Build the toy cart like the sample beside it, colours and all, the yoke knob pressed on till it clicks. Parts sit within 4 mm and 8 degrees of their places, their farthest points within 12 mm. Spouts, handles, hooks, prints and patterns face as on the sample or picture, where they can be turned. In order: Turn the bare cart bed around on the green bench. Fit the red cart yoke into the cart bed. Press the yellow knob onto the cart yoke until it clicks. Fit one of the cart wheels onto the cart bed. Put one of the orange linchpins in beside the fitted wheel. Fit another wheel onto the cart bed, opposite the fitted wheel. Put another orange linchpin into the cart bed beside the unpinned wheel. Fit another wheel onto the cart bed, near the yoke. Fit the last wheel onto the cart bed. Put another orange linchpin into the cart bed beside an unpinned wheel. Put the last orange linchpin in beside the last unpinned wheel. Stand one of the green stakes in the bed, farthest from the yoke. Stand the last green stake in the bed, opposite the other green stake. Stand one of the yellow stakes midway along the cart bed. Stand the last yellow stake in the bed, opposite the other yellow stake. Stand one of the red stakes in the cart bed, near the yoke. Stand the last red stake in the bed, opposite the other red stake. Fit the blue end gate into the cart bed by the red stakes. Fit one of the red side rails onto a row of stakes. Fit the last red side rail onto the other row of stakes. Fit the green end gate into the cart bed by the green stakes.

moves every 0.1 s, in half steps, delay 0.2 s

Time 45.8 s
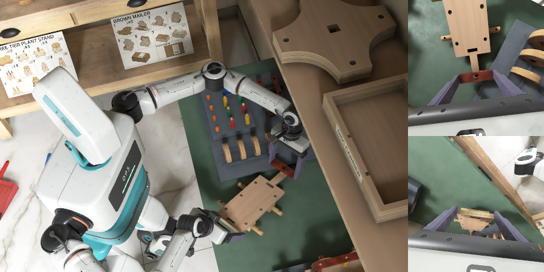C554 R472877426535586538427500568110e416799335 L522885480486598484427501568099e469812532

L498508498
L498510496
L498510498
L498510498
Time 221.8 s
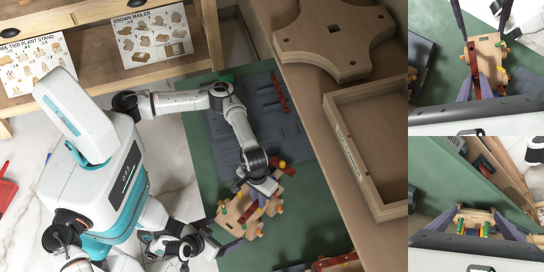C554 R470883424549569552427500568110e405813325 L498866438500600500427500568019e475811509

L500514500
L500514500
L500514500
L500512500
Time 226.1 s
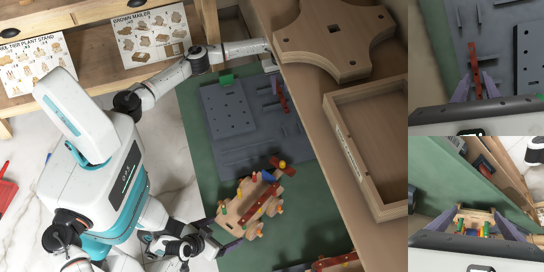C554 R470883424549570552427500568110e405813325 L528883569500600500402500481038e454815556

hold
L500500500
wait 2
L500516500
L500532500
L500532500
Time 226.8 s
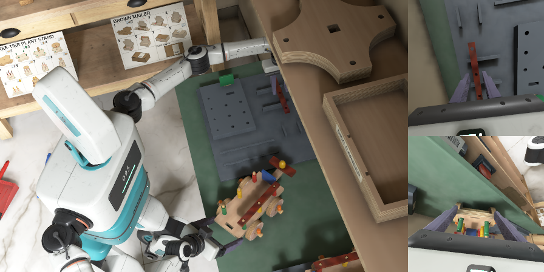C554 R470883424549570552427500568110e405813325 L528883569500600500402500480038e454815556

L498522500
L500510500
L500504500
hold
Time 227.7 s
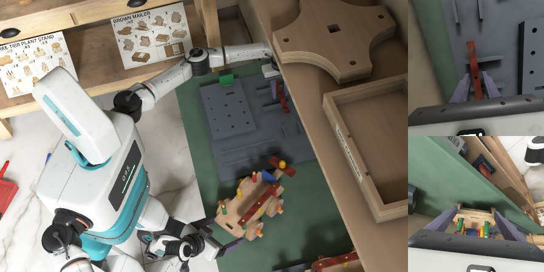C554 R470883424549570552427500568110e405813325 L528890569500600500402500480038e454817556

hold
hold
hold
L500488498500502500500
L498474494
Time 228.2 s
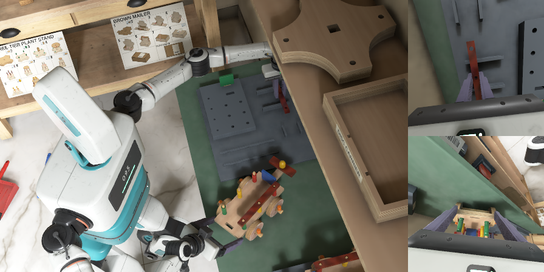C554 R470883424549570552427500568110e405813325 L528890569500600500402500480019e454817556

L489472477500502500500e485482519
L480474455500504500500
L473474431500514500500
L466474414498524502500
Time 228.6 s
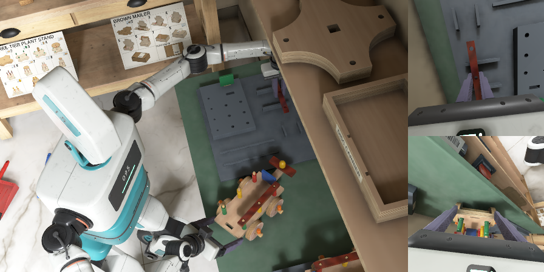C554 R470883424549570552427500568110e405813325 L526885565500600501402501482019e452815558

L462476408498528502500
L461478404498526502500
L463478402498524502500
L463478404498524502500
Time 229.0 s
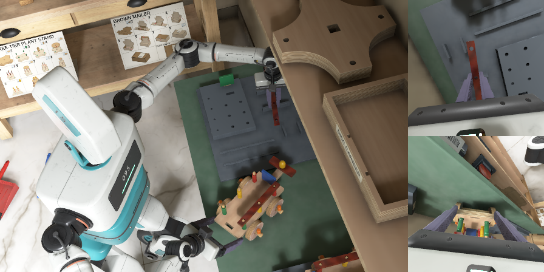C554 R470883424549570552427500568110e405813325 L519879547501600501400501499019e446813564

L463478404498522502500
L463478404498522500500
L463478402498522500500
L463480402500522502500
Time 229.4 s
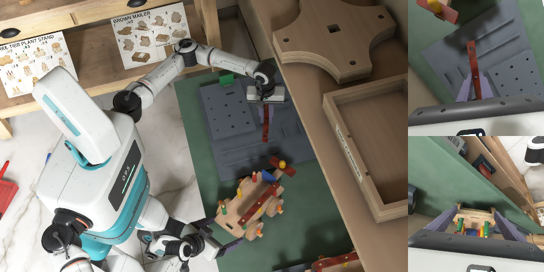C554 R470883424549570552427500568110e405813325 L510874525500600500401500517019e446813564

L463480404500522502500e531496471
L461480406498522502500e532496469
L461478404498520502500e534498466
L463480404498520500500
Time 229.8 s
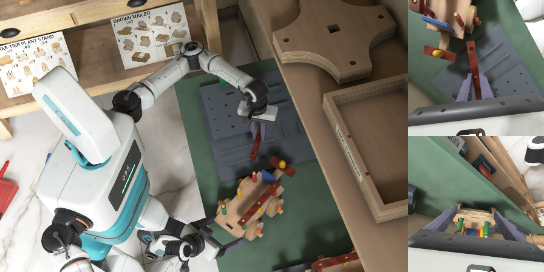C554 R470883424549570552427500568110e405813325 L502870503500600500406500533019e451813559

L463480404500522500500
L463480404500522502500
L463480404498524502500
L463480406498526500500
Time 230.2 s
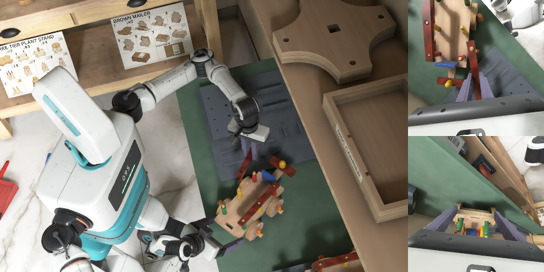C554 R470883424549570552427500568110e405813325 L493865482500600500413500548019e460812550

L464484410500526500500
L466490414498522500500e529480435
L473498435498514500500e520470453
L484504457498508500500
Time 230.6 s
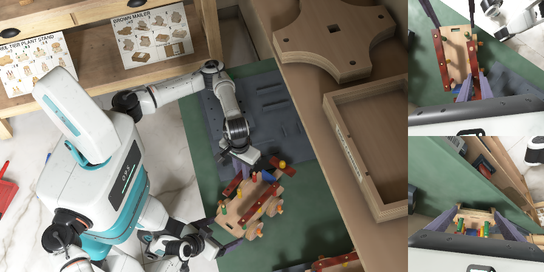C554 R470883424549570552427500568110e405813325 L485861461500600500424500565019e469812534

L493512480
L498518494
L500514500
L500508500
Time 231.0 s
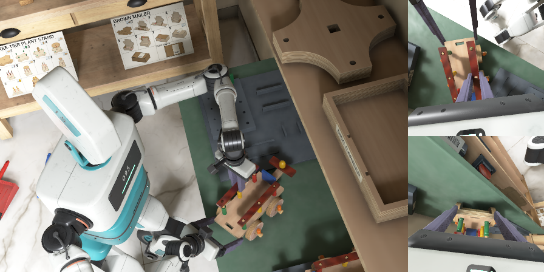C554 R470883424549570552427500568110e405813325 L482863453500600499427500568019e472808527

L500504500
hold
hold
L500500502
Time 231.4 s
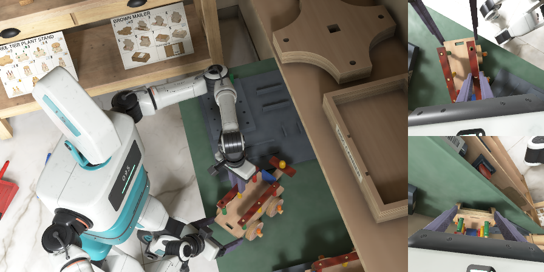C554 R470883424549570552427500568110e405813325 L482865453500600499427500568019e472810527

hold
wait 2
L500502500502500500500
L502506500
L502510500
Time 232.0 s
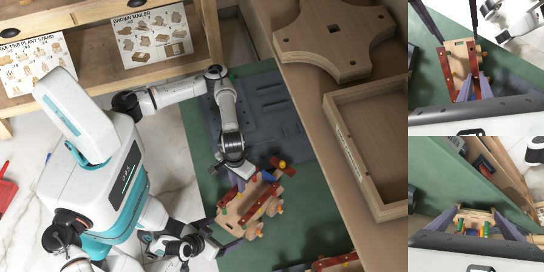C554 R470883424549570552427500568110e405813325 L482865453500600499427500568019e471810527

L500510500
L500510502
L500510502
L498512500
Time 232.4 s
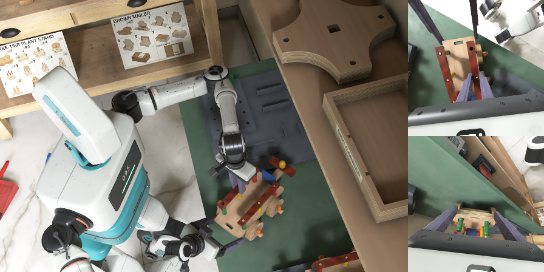C554 R470883424549570552427500568110e405813325 L482867453500600500427500568019e472810527

L500514500
L500514500
L500512500
L500510502
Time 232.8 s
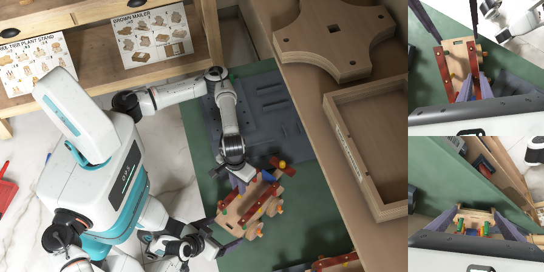C554 R470883424549570552427500568110e405813325 L482869453500600500427500568020e471811527

hold
L500510502502498500500
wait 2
L500504502500500500511
L500500502
hold
L500496500
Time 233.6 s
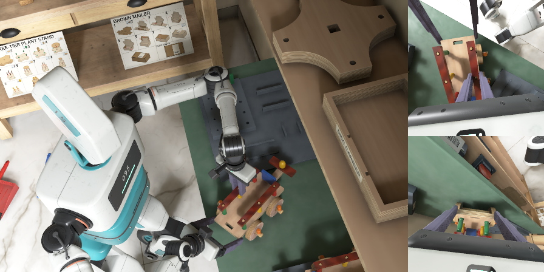C554 R470883424549570552427500568110e405813325 L482869453500600500427500568019e471812527

L500482498
L500466500500498500500
L499462516500490500500
L498468532500484498500
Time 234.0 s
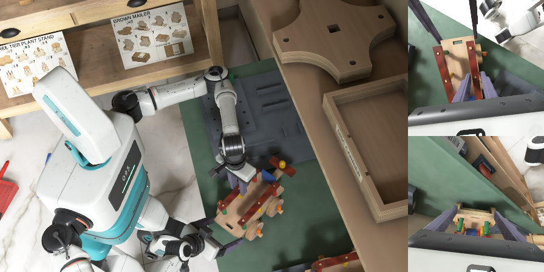C554 R470883424549570552427500568110e405813325 L482867453500600500427500568030e471811527

L498478540498484498500
L498488542498482500500
L500496546498472500500
L497498552498462500500
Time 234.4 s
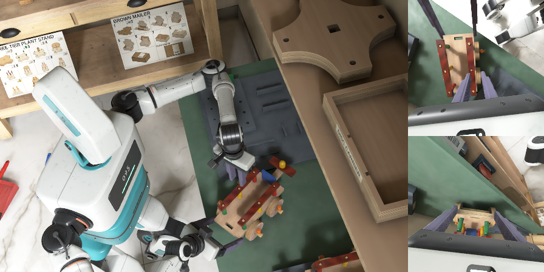C554 R470883424549570552427500568110e405813325 L482860459501600499421501561030e470808532

L497498564498454498500
L498500580496446498500
L498502592496444498500
L495504600496446498500
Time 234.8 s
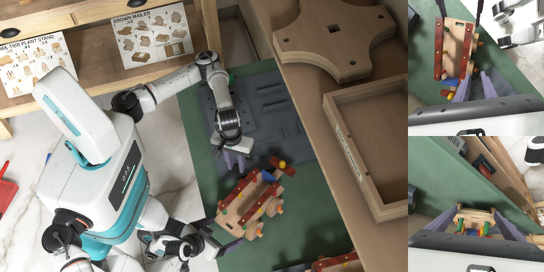C554 R470883424549570552427500568110e405813325 L482859471503600498407503536030e464808544

L495504604496446498500
L497504606496446498500
L497504606496448498500
L497506606498448498500
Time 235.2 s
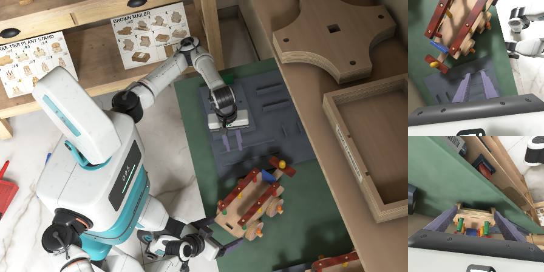C554 R470883424549570552427500568110e405813325 L481860493506600496400506494030e447809563

L497506606498448498500
L497506606496448498500
L497506606496446498500
L495506606496446498500e419498520
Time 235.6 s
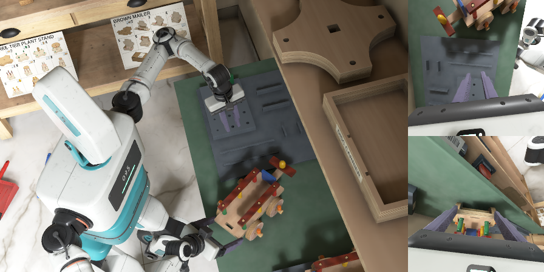C554 R470883424549570552427500568110e405813325 L480861517510599496411507454030e425807576

L495506608496448498500
L497504608496448498500
L497504608498446498500
L497506604498446498500
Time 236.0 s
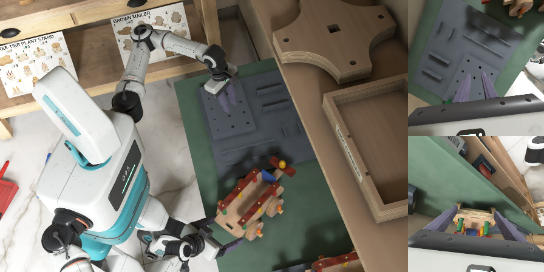C554 R470883424549570552427500568110e405813325 L479863541513599496438505422030e406806581

L495506600498446498500e464504500
L498506592498446498500
L498506580496448496500
L497506568498452496500
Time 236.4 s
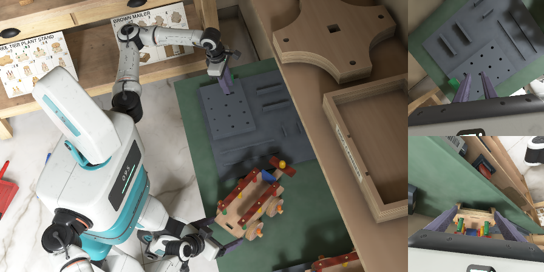C554 R470883424549570552427500568110e405813325 L478864564515599500475503403030e395805581

L497506552498464498500
L500506542500478500500
L498510544500486500500
L498514544500490500500
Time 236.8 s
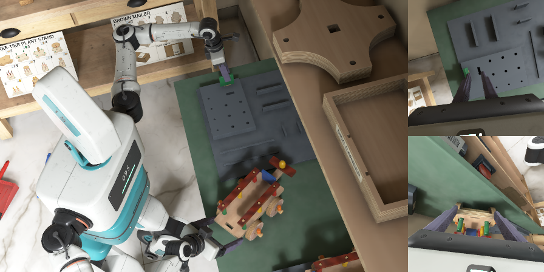C554 R470883424549570552427500568110e405813325 L478865580517599502511501401030e391804581

L499518528500494500500
L500518508e496506500
L500512502e496506500
L500508500e496502500
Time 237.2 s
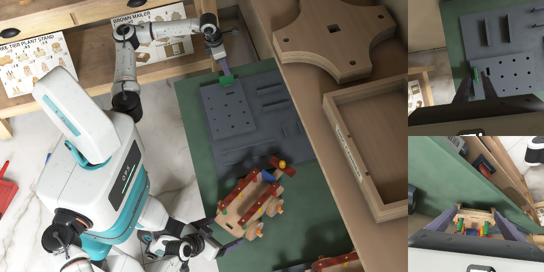C554 R470883424549570552427500568110e405813325 L477868588516599503519500402030e391804581

L500504500500498500500e496500500
Le498500500
hold
hold
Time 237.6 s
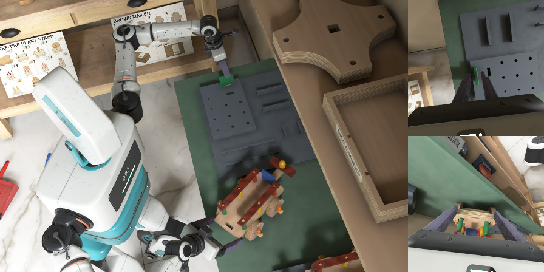C554 R470883424549570552427500568110e405813325 L477870588517599504520500402030e391805581

hold
L500512500
L500524500498500498500
L502532500
L500534500
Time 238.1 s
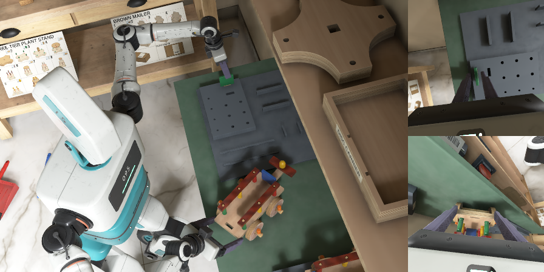C554 R470883424549570552427500568110e405813325 L477872588517599503520500402030e391805581

L500528500
L500516500
L500506500
hold
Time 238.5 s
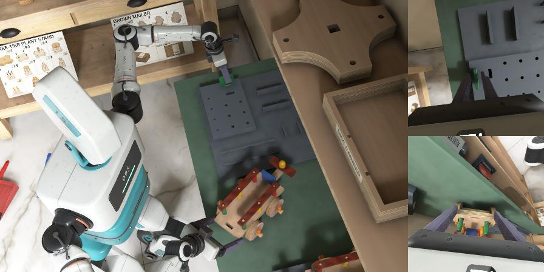C554 R470883424549570552427500568110e405813325 L477879588517598503520499402030e391805581

hold
L500500500500500500470
hold
hold
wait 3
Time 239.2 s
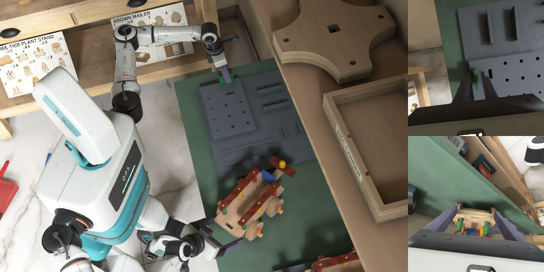C554 R470883424549570552427500568110e405813325 L477879588517598503520499402025e391805581

hold
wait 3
L500484500
L500466498
L500452492500504500500e496502500
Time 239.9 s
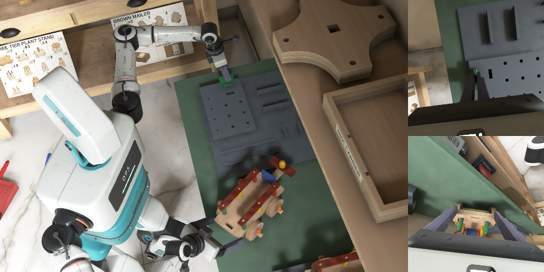C554 R470883424549570552427500568110e405813325 L477879588517598503520499402008e391805581

L503450482500508500500e502504500
L510464454500510500500e514502501
L518480427500512500500e522500501
L522488411500512500500e532500502
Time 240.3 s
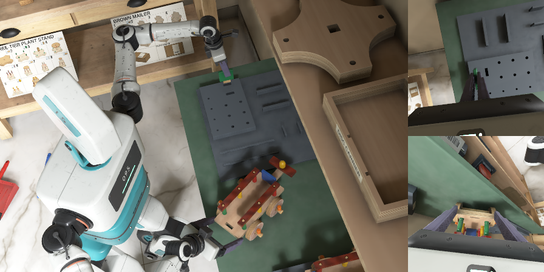C554 R470883424549570552427500568110e405813325 L478869585518598502516499401008e391805581

L523492401500514500500e536504502
L525494395500514500500
L525492395498514500500
L525490397498516500500
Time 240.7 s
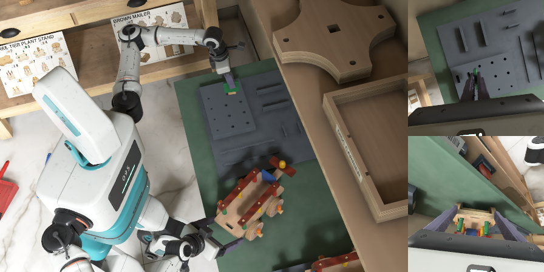C554 R470883424549570552427500568110e405813325 L483866564518598501506500400008e397805581

L523490397498516500500
L525488397500514500500
L525484399500514500500
L527482399498516500500
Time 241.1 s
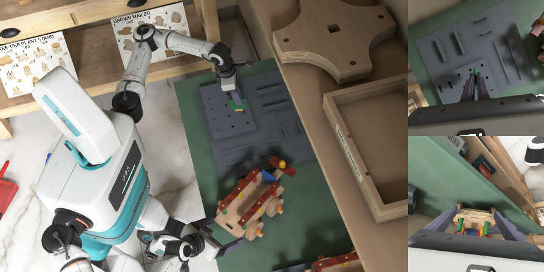C554 R470883424549570552427500568110e405813325 L488864541518598499494500400008e410806580

L527478399498516500500
L527476401500514500500
Re500502500 L529472401500514500500e586498454
L529470403500514500500
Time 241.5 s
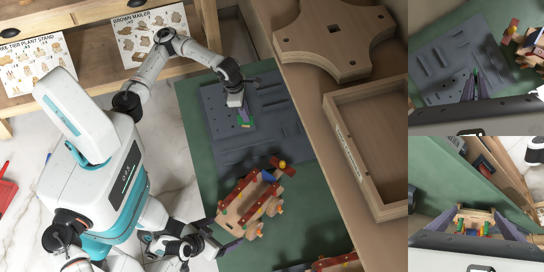C554 R470883424549570552427500568110e405813325 L494859519517598497483500401008e429807575

L529466403500514498500
L529464403498514498500
L529464405498514500500
L521468403500516500500
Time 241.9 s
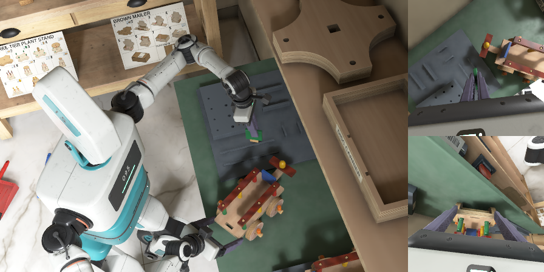C554 R470883424549570552427500568110e405813325 L501852497517598495472500404008e448807562

L513470399500518498500
L501478398500518498500
L487488397498518498500e537482430
L473500401498518500500
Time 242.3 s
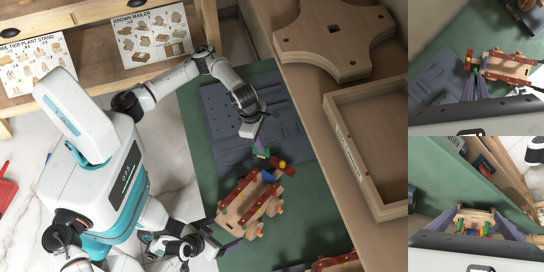C554 R470883424549570552427500568110e405813325 L505845474516598493460500408008e463804545

L461508406498516500500
L448518411498516500500
L438526419500516500500
L432532425500514500500
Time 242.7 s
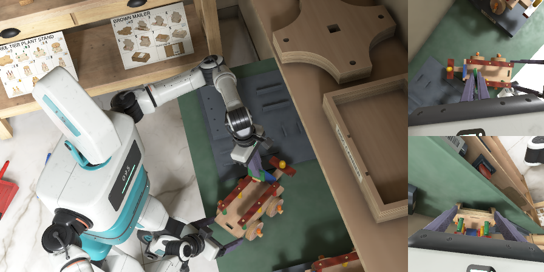C554 R470883424549570552427500568110e405813325 L498846452516598491449500414008e470801530

L429534428500514500500
L431534429498514500500
L435534433498514500500
L448544449500514502500
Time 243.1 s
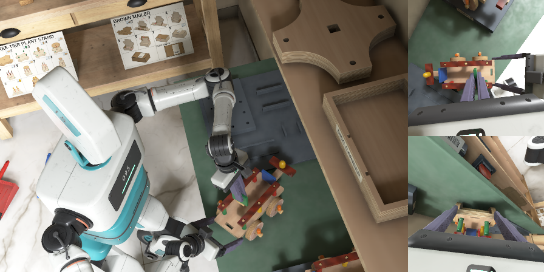C554 R470883424549570552427500568110e405813325 L483853435515598490439501421008e474804517

L466548466500512502500
L483540483
L496528496498502500500
L500518500
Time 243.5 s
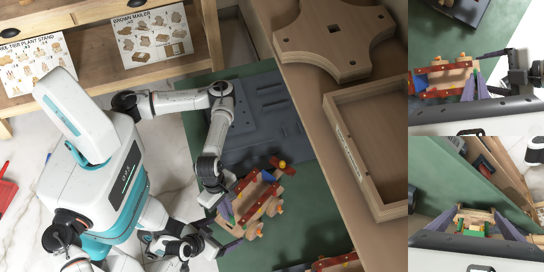C554 R470883424549570552427500568110e405813325 L473863425513598488432501427008e475808507

L500510502
L500504500
hold
hold
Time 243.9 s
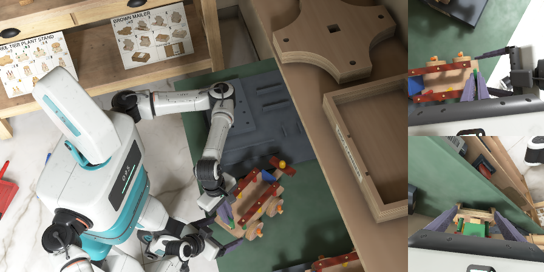C554 R470883424549570552427500568110e405813325 L473866425513598487432500427008e475810507

hold
L500500500
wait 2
L502502500
L506502502500500502500
L506504502
L502508500
L500510500
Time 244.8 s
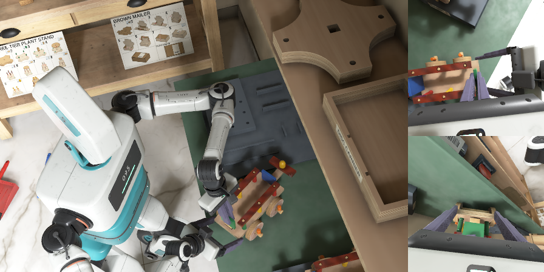C554 R470883424549570552427500568110e405813325 L473867425512598487432499427008e475811507

L500510500
L500510500
L502512502
L502514502
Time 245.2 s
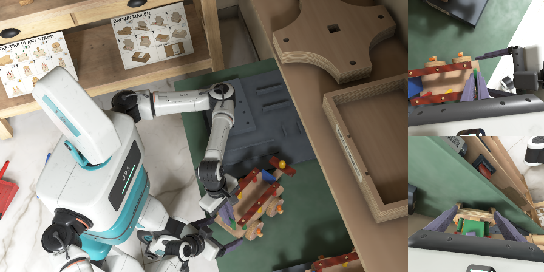C554 R470883424549570552427500568110e405813325 L473869425512598487432499427008e475812508

L502514500
L500514500
L500516500
L502514500
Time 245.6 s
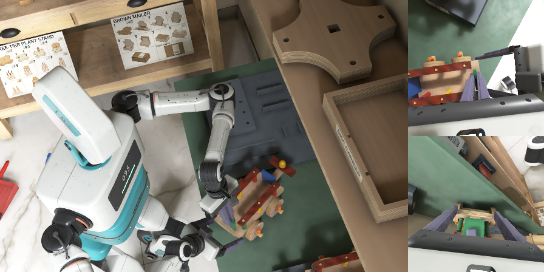C554 R470883424549570552427500568110e405813325 L473870425512598487432499427008e475813508

hold
hold
L502506500500500500511
L502500500
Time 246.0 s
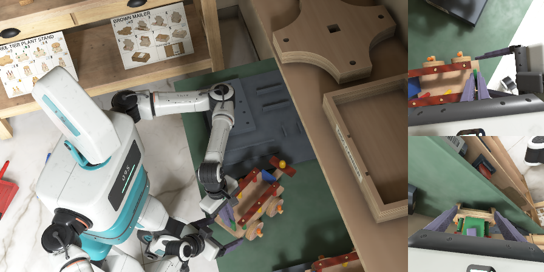C554 R470883424549570552427500568110e405813325 L473871425513598487432499427008e475813508

L502498500
L502496500
L500484500
R500500500500500500518 L500468500
